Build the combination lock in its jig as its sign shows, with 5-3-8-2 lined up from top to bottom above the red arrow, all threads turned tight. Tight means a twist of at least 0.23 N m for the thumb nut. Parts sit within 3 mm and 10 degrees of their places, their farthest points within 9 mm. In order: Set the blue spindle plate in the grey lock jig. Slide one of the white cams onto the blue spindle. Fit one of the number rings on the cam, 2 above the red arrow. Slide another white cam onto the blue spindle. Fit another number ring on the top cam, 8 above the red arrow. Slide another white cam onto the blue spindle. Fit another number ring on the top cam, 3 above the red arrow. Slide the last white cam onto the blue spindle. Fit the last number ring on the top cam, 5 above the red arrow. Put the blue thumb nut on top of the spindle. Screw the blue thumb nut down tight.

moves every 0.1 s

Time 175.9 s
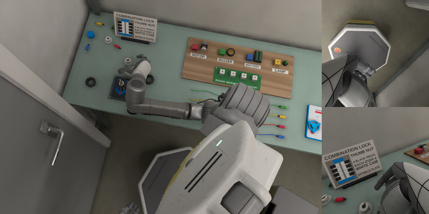C574 R471769381449568553574503568037t513514634i517588636m507547580r489543571e559754316 L470799224562498578487401509103t509510633i525388635m506387635r489387631e494736134

hold
Rt500498500
R499502503t500501500i499497500
R495508507t500503500i499496500
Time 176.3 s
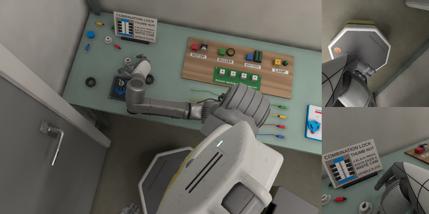C574 R470770382449568552574503568037t513514634i516587636m507547580r489543571e559754316 L470799224562498578487401509103t509510633i525388635m506387635r489387631e494736134

R492512510i500495500
R490514511i500494500
R492512509t500502500i500494500
R495508506t500502500i500494500
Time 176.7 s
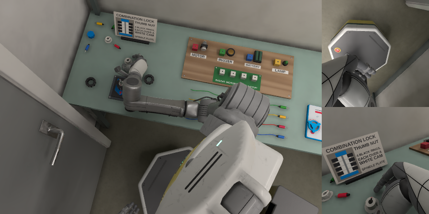C574 R466776386449568552574503568030t513517634i516580636m507547580r489543571e555753318 L470799224562498578487401509103t509510633i525388635m506387635r489387631e494736134

R497503504t500503500i500493500
Rt501504500i500493500
R501500500t501504500i500493499
Rt501505500i500493499
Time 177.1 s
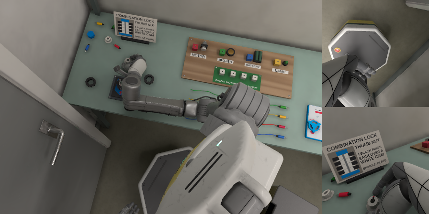C574 R465776387449568552574503568022t514521634i516571635m507547580r489543571e554753318 L470799224562498578487401509103t509510633i525388635m506387635r489387631e494736134

Rt501505500i500494500
Rt501505500
Rt501505500i501495500
Rt501505500i501494500
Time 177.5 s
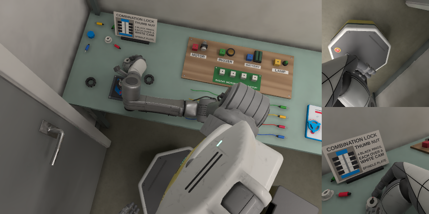C574 R465776387449568552574503568013t515527634i517565636m507547580r489543571e554753318 L470799224562498578487401509103t509510633i525388635m506387635r489387631e494736134

Rt501505500i501494500
Rt500503500i500497499
Rt501508498i501492497m500500497r500500498
Rt501514496i502487494r500500497
